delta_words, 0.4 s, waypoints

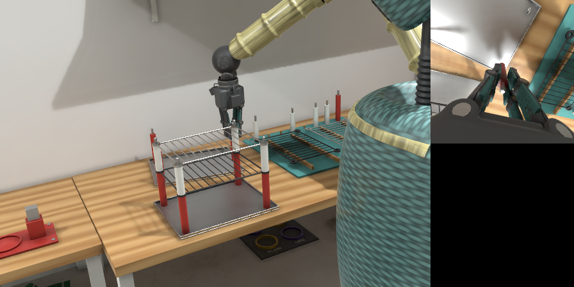R 14 517 1439, 2 100 1, 91 -2 40, 15. Base. Camera 651, -3 36 93, 100 8 0

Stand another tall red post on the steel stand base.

R down 19 near 11 tipaway 0 close 15
